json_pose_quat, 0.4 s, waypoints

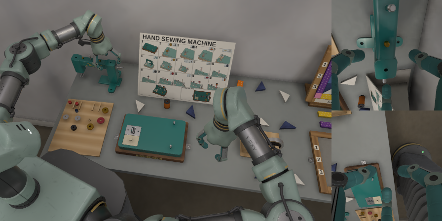R 411 -328 290, 0 0 -100, -94 34 0, 41, tips 0 -29 147, 25 15 146, -25 15 146. L 680 278 151, 16 -4 -99, 68 73 8, 80, tips 0 48 147, 41 -24 146, -41 -24 147. Base. Camera 2 -353 1047, 51 25 -83, 45 -89 1
{"right": {"position": [0.411, -0.328, 0.290], "rotation": [0.000, -0.572, 0.820, -0.002], "gripper": 0.041, "thumb": [0.000, -0.029, 0.147], "index": [0.025, 0.015, 0.146], "middle": [-0.025, 0.015, 0.146]}, "left": {"position": [0.680, 0.278, 0.151], "rotation": [0.081, 0.370, 0.926, 0.012], "gripper": 0.080, "thumb": [0.000, 0.048, 0.147], "index": [0.041, -0.024, 0.146], "middle": [-0.041, -0.024, 0.147]}, "base": [0.000, 0.000, 0.000]}

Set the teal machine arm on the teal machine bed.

{"right": {"gripper": 0.042, "thumb": [0.000, -0.028, 0.146], "index": [0.025, 0.015, 0.147], "middle": [-0.025, 0.015, 0.147]}, "left": {"position": [0.679, 0.280, 0.132], "gripper": 0.063, "thumb": [0.000, 0.036, 0.147], "index": [0.031, -0.018, 0.146], "middle": [-0.031, -0.018, 0.147]}}
